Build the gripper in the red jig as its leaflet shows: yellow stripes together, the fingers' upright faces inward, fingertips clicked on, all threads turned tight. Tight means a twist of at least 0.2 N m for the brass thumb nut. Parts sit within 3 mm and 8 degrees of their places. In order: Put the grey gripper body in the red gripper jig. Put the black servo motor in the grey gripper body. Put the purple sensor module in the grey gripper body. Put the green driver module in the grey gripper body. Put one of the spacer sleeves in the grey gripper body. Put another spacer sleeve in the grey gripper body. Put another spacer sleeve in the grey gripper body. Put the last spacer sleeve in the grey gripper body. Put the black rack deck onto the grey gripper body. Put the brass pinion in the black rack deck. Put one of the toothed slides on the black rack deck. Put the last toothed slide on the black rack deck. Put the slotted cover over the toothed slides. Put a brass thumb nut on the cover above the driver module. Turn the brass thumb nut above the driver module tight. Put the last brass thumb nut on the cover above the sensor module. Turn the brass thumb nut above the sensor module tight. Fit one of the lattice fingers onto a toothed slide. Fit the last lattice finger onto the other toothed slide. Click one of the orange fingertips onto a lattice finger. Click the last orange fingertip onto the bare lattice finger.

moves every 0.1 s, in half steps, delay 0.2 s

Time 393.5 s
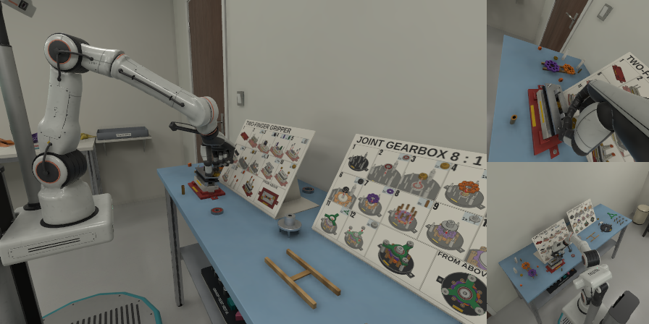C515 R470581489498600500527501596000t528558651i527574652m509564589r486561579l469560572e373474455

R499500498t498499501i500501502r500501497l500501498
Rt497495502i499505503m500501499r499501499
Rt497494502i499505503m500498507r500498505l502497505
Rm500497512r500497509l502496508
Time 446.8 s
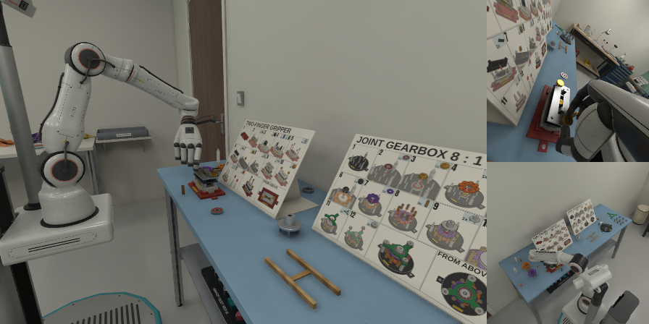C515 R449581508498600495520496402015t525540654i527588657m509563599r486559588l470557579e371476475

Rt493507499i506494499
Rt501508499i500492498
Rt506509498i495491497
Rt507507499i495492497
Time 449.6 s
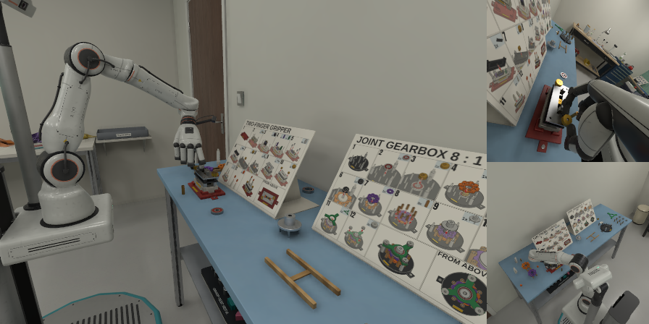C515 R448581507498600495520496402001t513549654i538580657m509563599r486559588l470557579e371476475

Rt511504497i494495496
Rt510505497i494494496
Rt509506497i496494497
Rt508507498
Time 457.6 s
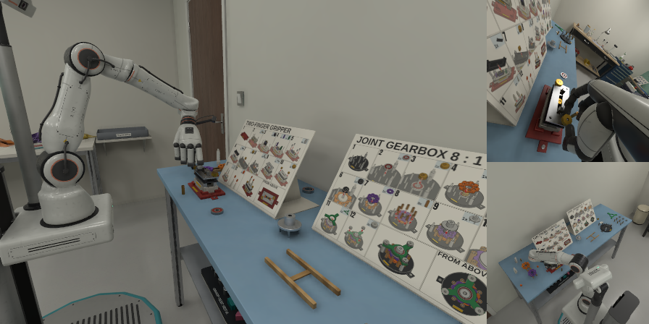C515 R448581507498600495520496402005t517546655i532582657m509563599r486559588l470557579e371476475

Rt509507497i497494497
Rt505499500i498501500
Rt504497500i499504501
Rt503495500i499506501
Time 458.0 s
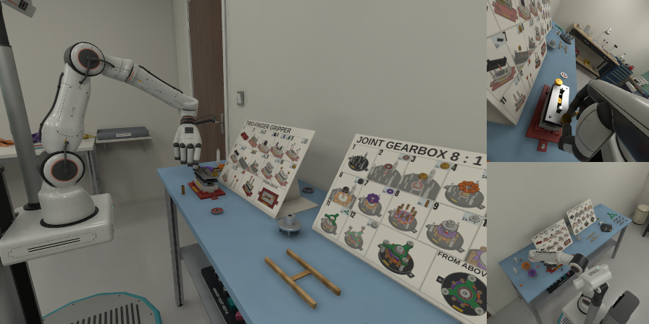C515 R448581508498600495520496402007t523545654i526583656m509563599r486559588l470557579e371476475

Rt500497500i501504500
Rt493499500i506501500
Rt487502500i512497500
Rt485506500i514495500
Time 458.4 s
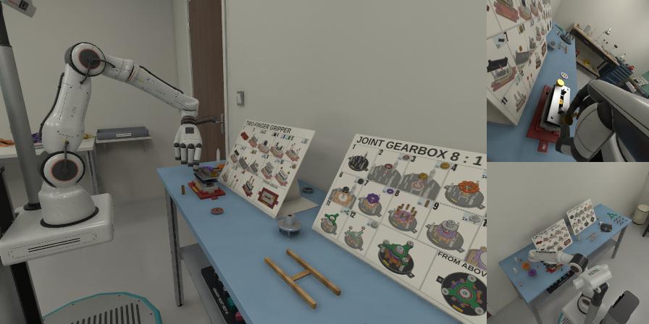C515 R449581508498600495520496402014t526540655i526588657m509563599r486559588l470557579e371476475

Rt490507499i509494499
Rt498507499i502493498
Rt504508499i496491498
Rt506509498i494490497
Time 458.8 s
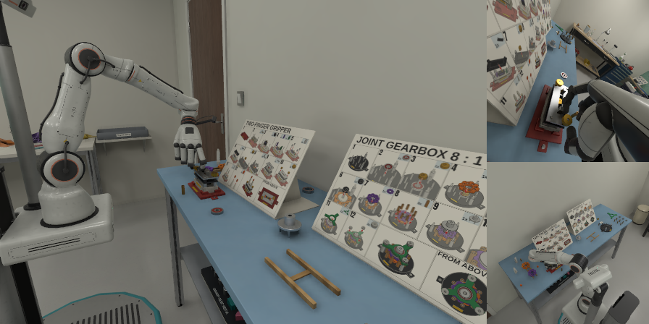C515 R449581507498600495520496402004t510547654i541582656m509563599r486559588l470557579e371476475

Rt506506499i495493498
hold
Rt507504498i496494497
Rt507504498
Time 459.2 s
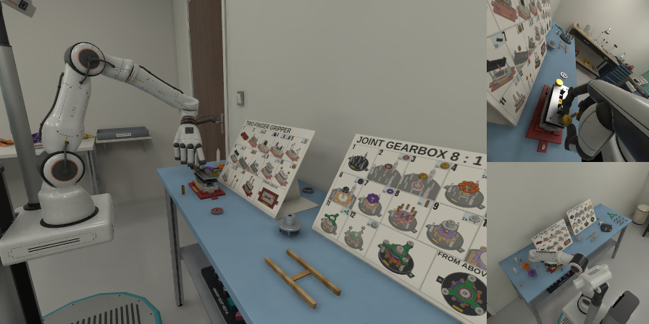C515 R449581507498600495520496402001t512550654i538580657m509563599r486559588l470557579e371476475

Rt508504498i495495497
Rt508504498
Rt508504497i495495496
Rt508505497
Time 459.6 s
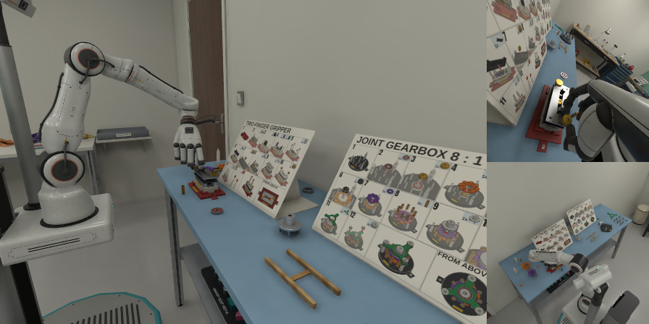C515 R448581507498600495520496402003t514548655i535581657m509563599r486559588l470557579e371476475

Ri497494497
Rt502498500i500502500
Rt500496500i501504500
Rt499496500i502504500
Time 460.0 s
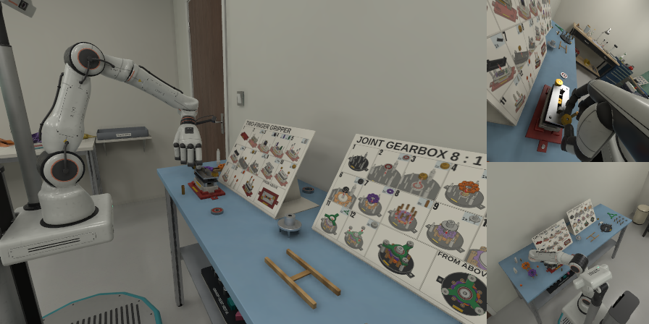C515 R448581507498600495520496402006t518546654i532583657m509563599r486559588l470557579e371476475

Rt497498500i503502500
Rt495501500i506499500
Rt493503500i507497500
Rt494504500i505496500
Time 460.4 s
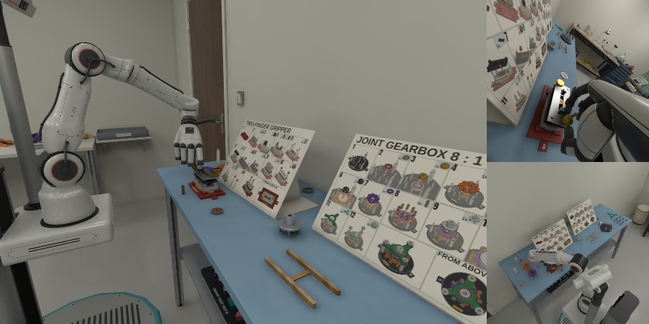C515 R449581508498600495520496402012t516542654i535586657m509563599r486559588l470557579e371476476

Rt498505500i501495499
Rt503507499i496492498
Rt506509498i494490497
Rt507507499
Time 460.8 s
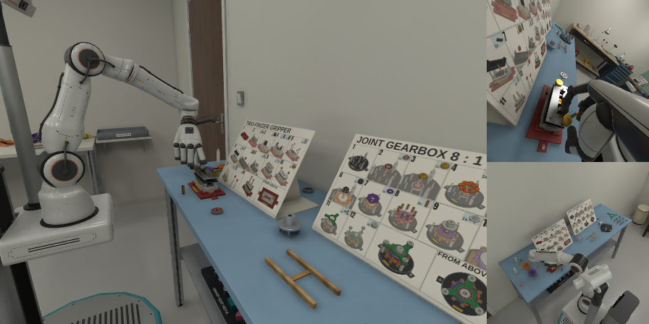C515 R449581507498600495520496402004t510547654i541582657m509563599r486559588l470557579e371476475

Rt506505499
hold
Rt506505498
Ri496495497
hold
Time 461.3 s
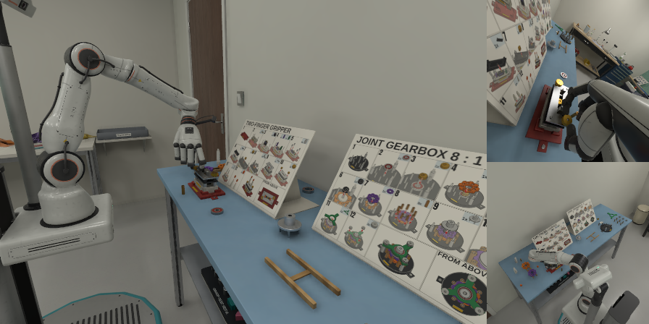C515 R448581507498600495520496402001t512549654i538579657m509563599r486559588l470557579e371476475

hold
Rt506505498
hold
Rt501499500i500500499
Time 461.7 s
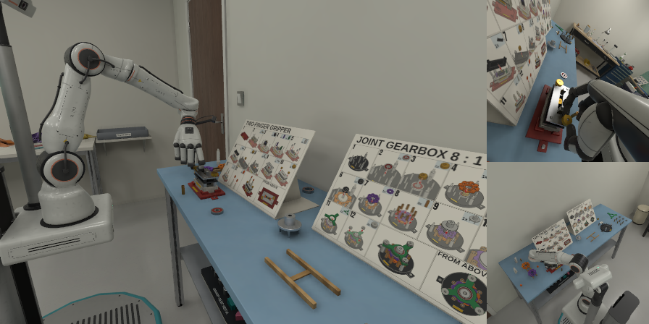C515 R448581507498600495520496402002t513549654i537580657m509563599r486559588l470557579e371476475

Rt499497500i502502500
Rt498496500i503504500
Ri502503500
Rt498499500i502501500
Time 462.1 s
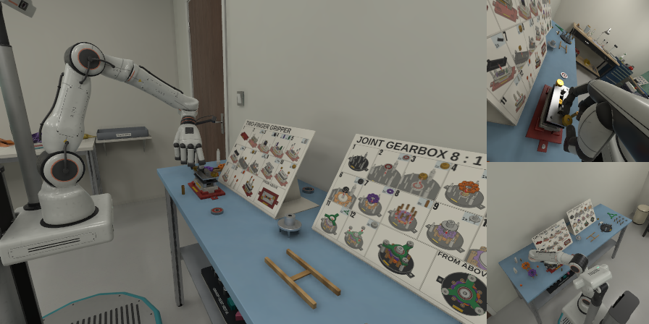C515 R449581507498600495520496402005t512546655i538582657m509563599r486559588l470557579e371476475

Rt498501500i503500500
Rt498502500
Rt500503500i501498500
Rt503505499i498496499
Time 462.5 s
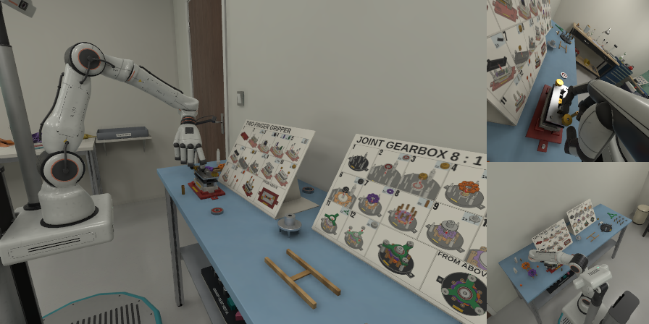C515 R448581508498600495520496402006t510545655i541583656m509563599r486559588l470557579e371476475

Rt505508498i495492498
Rt506508498i494491497
Rt506506499i495494498
hold
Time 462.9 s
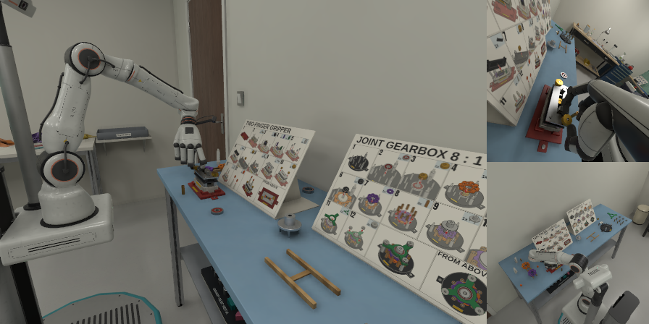C515 R449581507498600495520496402001t511549654i539579656m509563599r486559588l470557579e371476475

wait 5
Rt506506498
hold
Rt503505498i498495498
Rt500500499i502500499
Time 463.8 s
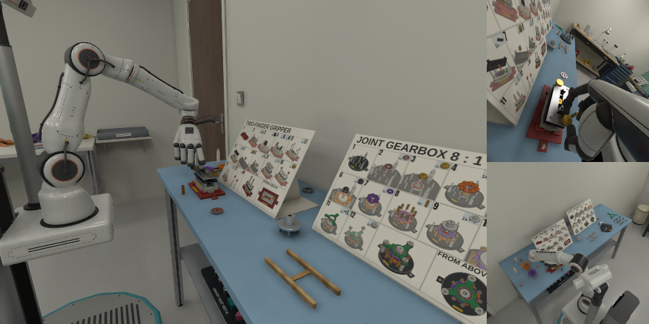C515 R449581507498600495520496402001t512549655i537580657m509563599r486559588l470557579e371476475

Rt497497499i503503499
Rt499496499i501504499
Rt504494500i496506500
Rt510494500i491506501
Rt513495500i489505500
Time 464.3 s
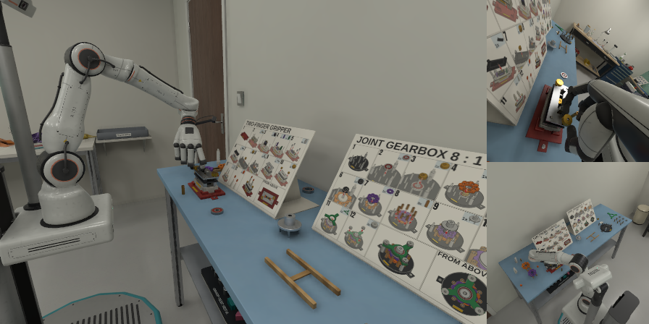C515 R449581507497600495520496402005t510546654i539582656m509563599r486559588l470557579e371476475

Rt499501500i501500500
Rt500502500i499502500m500499503r500499502l500500501
Rt503501500i495503500m500499506r500500503l501498504
Rt507500500l501498504
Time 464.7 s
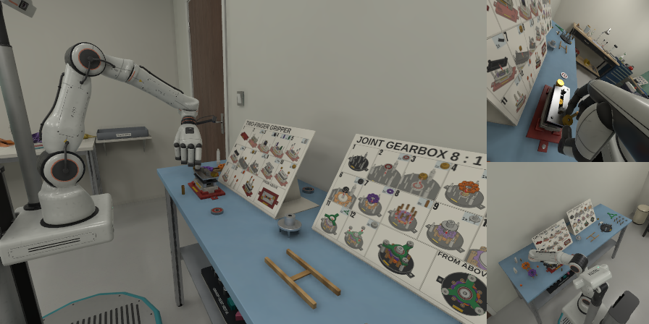C515 R449581508497600495520496402014t521540654i530588656m509563599r486559588l470557579e371476476

Rt505502500i496495500r500499504l500499504
Rt501502500i499495500l500500502
Ri500495500
Rt500501500i500495500
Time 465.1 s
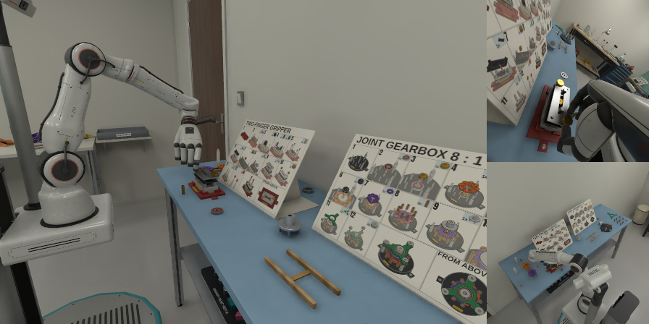C515 R449581508497600495520496402013t524542655i525590657m509562605r486558592l470556583e371476476

Ri501495500
Rt500502499i500499499
Rt501505498i501497497m500500497r500500497l500500498
Rt501507497i501495496m500500495r500500496l501500496
Rr500500496l501501496
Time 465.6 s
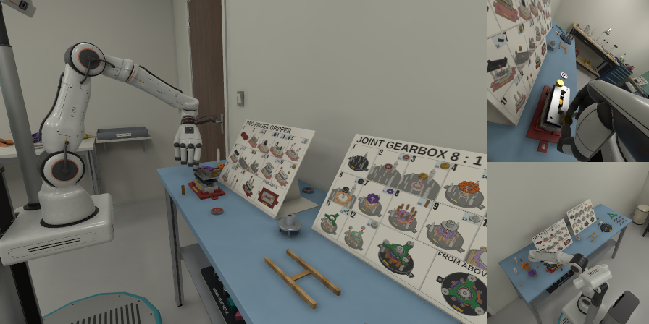C515 R449581508498600495520496402010t524542655i525585657m509562605r486557594l470556585e371476475

Rt501507498i501494498m500500495r500500496l501501496
R499498498m500500496r500500496l501501496
Rm500500496r500500496
Rm500500496r499501496l500501497
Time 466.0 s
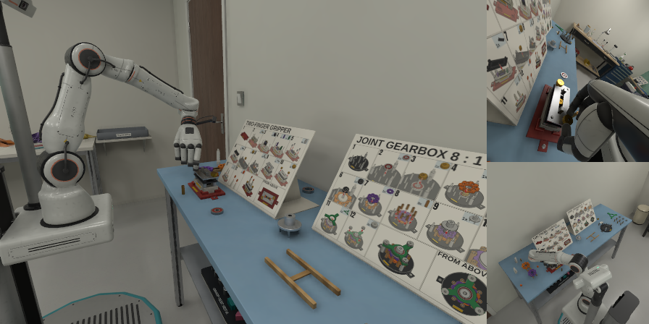C515 R449581508497600495520496402008t524543654i526584656m509562598r486557587l470557579e371476476

Rm500500496r499501496l500501497
Rm500500496r500501496l500501497
Rm500501496r500501497l500501497
hold
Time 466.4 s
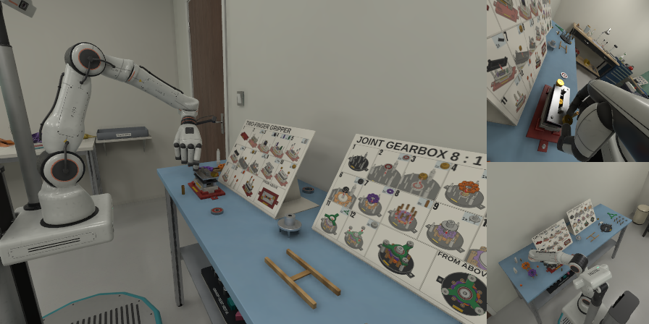C515 R449581508498600495520496402008t524543654i526584656m509562593r486558583l470558575e371476476

Rm500501498r499502498l500501498
hold
hold
Rr500502499
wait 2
Rt501503499i501497499m500500502r500499502l500500501
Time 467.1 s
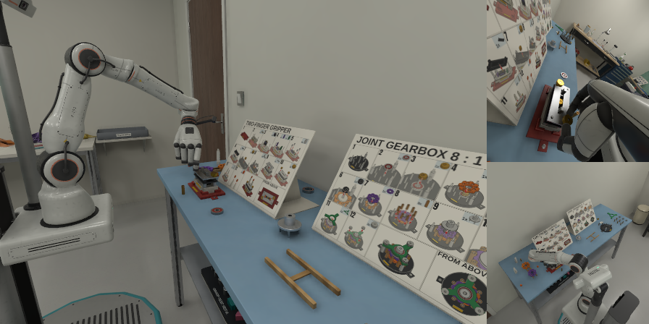C515 R449581508498600495520496402009t524543654i526584656m509564589r486561579l469559572e371476476

Rt500496500i500504500m500500503r500498503l500499502
Rt498495500i501505500m500499504r500498504l501499503
Rt494497500i506503500m500499504r500499503l501499503
Rt489501500i511499500r500500503
Rt487505500i513495500m500500503l500500502
Rt490507500i509494500r500500502
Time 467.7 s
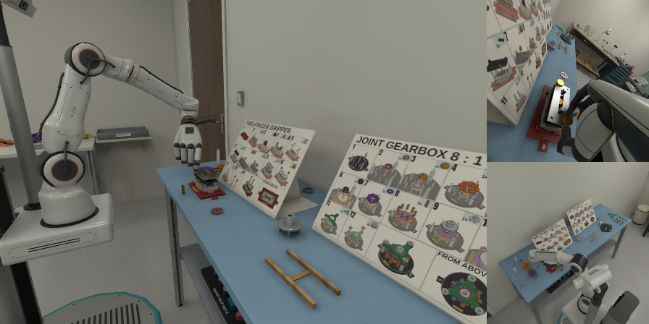C515 R449581508498600495520496402015t522539654i528589657m509563594r486559583l469558575e371476476

Rt496507499i502493499l501500502
Rt503508499i497492498m500500501r500499502
Rt506509498i494490497m500500501
Rt506506499
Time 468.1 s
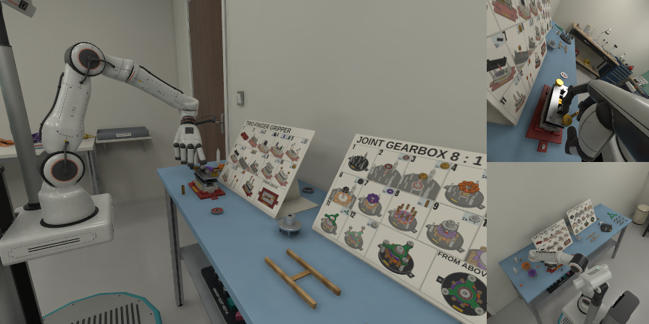C515 R448581507498600495520496402004t509547654i540582656m509563597r486559586l469558578e371476475

Rt506504499i496495498m500500501
Rt507503499i496495497r500500501l500500501
Rt508503498i495496497m500500501
Rt509503498i494496497
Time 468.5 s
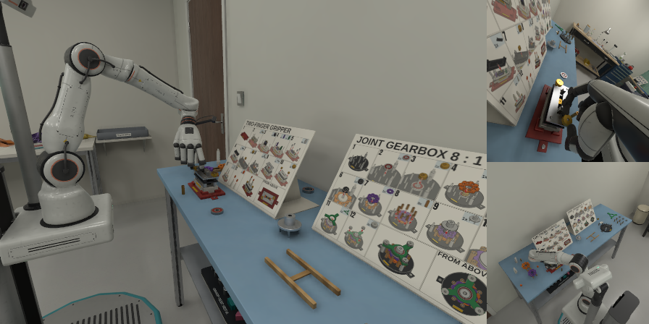C515 R448581507498600495520496402000t511549654i538579657m509563598r486558587l470558578e371476475

Rt510504498i494496497
Rt510505498i494495497
Rt510506497i495495496m500500501
Rt509506497i497494497
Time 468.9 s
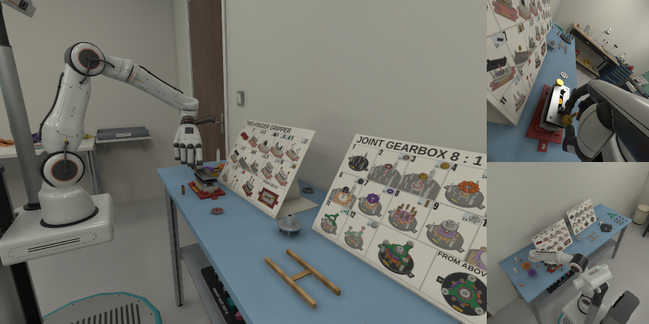C515 R448581507498600495520496402006t517545655i531583657m509563598r486558588l469558579e371476475

Rt504499500i498502500
Rt502496500i500505500
Rt500495500i500505500
Rt497497500i504503500
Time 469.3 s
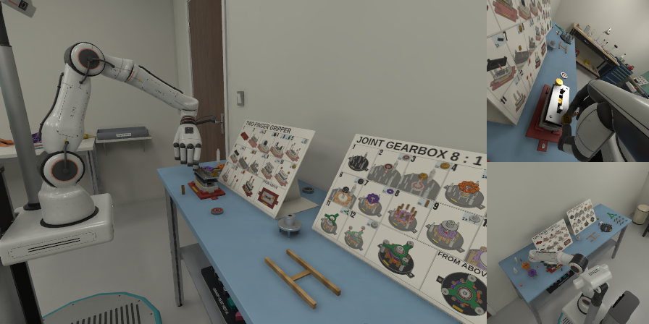C515 R448581508498600495520496402008t523544654i526584657m509563599r486558588l469558579e371476475

Rt491500500i509499500
Rt487504500i513496500
Rt487506500i511494500
Rt494507499i505494499
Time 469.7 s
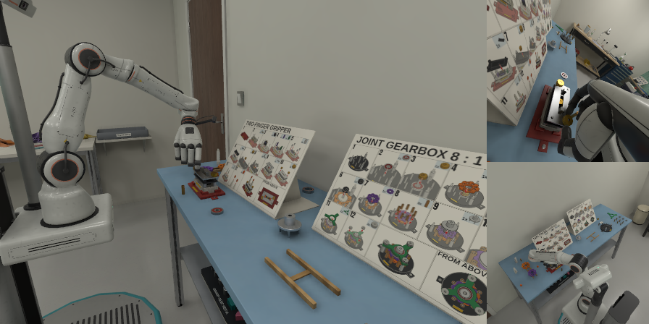C515 R449581508498600495520496402015t520539655i530588657m509563599r486558588l469558579e371476476

Rt501508499i499492498
Rt506509498i495491497
Rt507507499i495492497
Rt506504499i495494498
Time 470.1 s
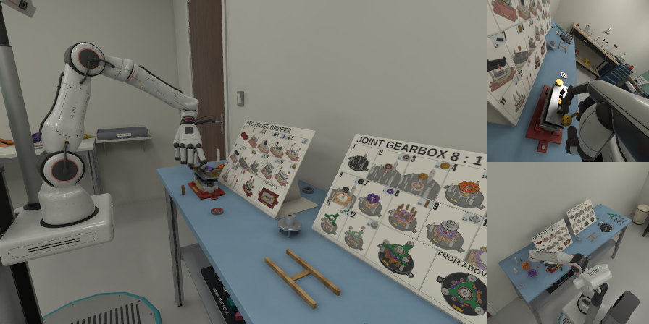C515 R448581507498600495520496402003t509547654i540581656m509563599r486558588l469558579e371476475

Rt506503499i495495498
Rt508503498i495495497
Rt509503498i495496497
Rt510504498i494496497
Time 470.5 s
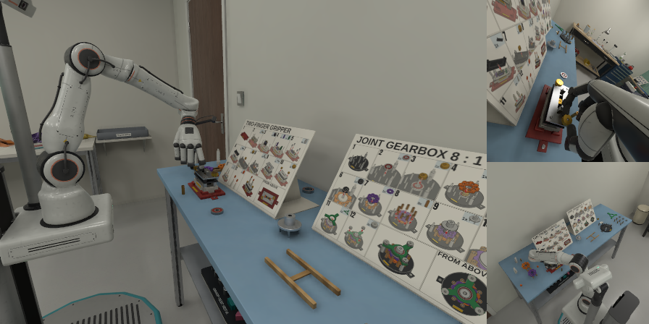C515 R448581507498600495520496402001t512549654i537580657m509563599r486558588l469558579e371476475

Rt510504498i494496497
Rt510505498i495495497
Ri496495497
Rt504498500i497501500
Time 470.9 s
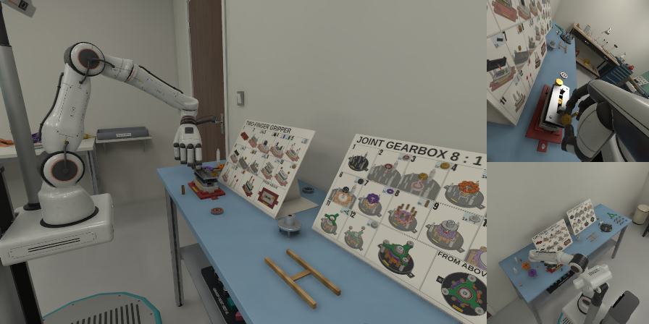C515 R448581507498600495520496402005t518546655i530583657m509563599r486558588l469558579e371476475

Rt502496500i498504500
Rt502494500i500506500
Rt499496500i502504500
Rt493499500i507501500
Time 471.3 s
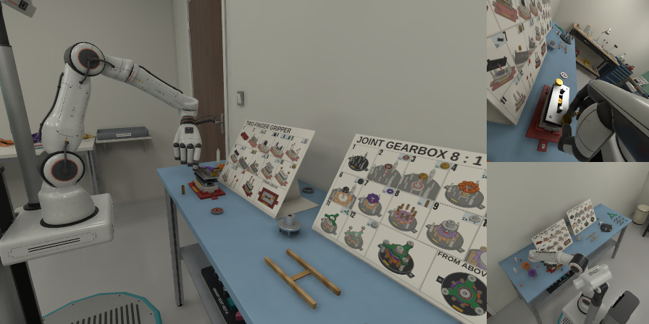C515 R448581508498600495520496402011t523542655i525586657m509563599r486558588l469558579e371476475

Rt488503500i512497500
Rt487506500i513494500
Rt491507500i508494500
Rt498507499i501493499
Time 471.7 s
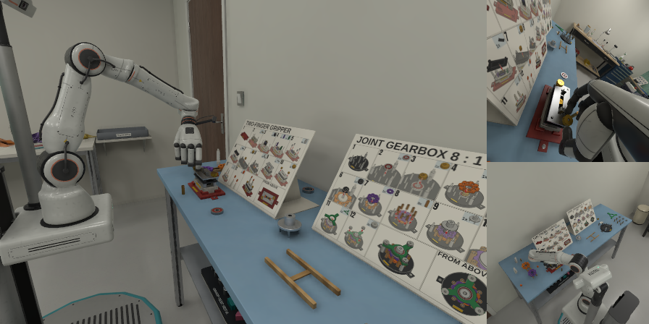C515 R449581508497600495520496402013t514541655i536587657m509563599r486558588l469558579e371476476

Rt504509498i496491497
Rt506509498i494490497
Rt506505499i495494498
Rt506504499
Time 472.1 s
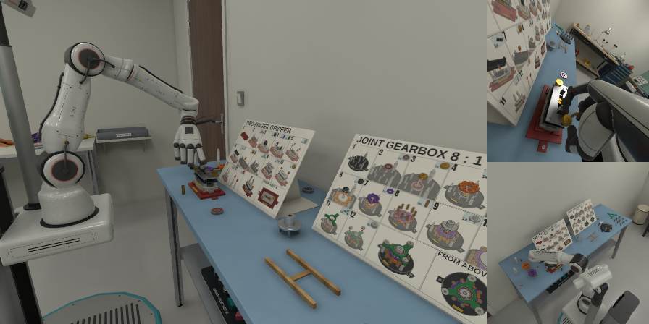C515 R448581507498600495520496402001t510549654i539580656m509563599r486558588l469558579e371476475

Rt508503498i496495497
Rt509503498i495496497
Rt510503498i494496497
Rt510504498i494496497
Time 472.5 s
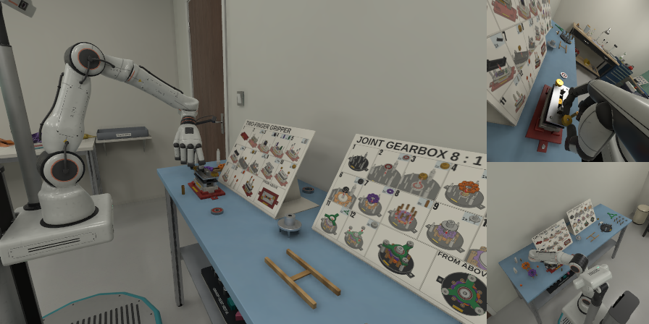C515 R448581507498600495520496402001t512549654i537580657m509563599r486558588l469558579e371476475

Rt510505498i495495497
Rt509505497i496495497
Ri497495497
Rt503498500i497502500
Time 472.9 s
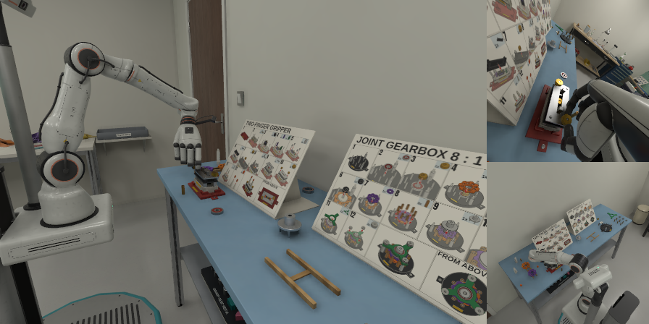C515 R448581507498600495520496402006t520545655i529583657m509563599r486558588l469558579e371476475

Rt502495500i499506500
Rt501495500
Rt496497500i505503500
Rt490501500i510499500
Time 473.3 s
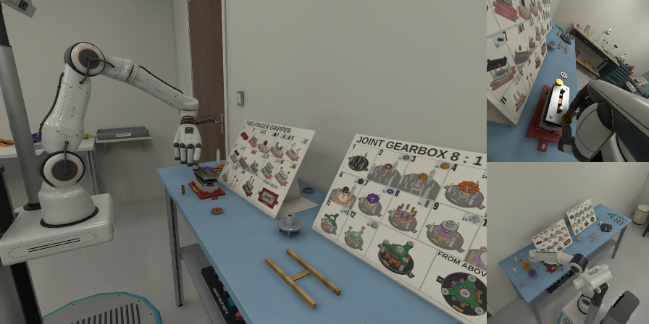C515 R448581508498600495520496402011t523542655i525586657m509563599r486558588l469558579e371476475

Rt486505500i513495500
Rt488506500i510494500
Rt495507500i504494500
Rt502508499i498492498
